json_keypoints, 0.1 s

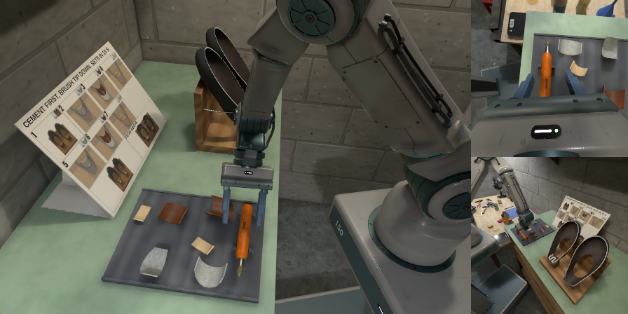R 377 -125 80, 18 58 -79, 98 -19 9, 64. Camera 501 311 665, -17 -73 -66, -98 19 4
{"arm": {"points": [356.0, -194.8, 175.3, 336.3, -117.3, 76.4, 418.6, -132.9, 83.6]}}

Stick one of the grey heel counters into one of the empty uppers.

{"arm": {"points": [379.9, -160.0, 194.4, 355.8, -109.7, 80.2, 437.6, -101.1, 97.7]}}
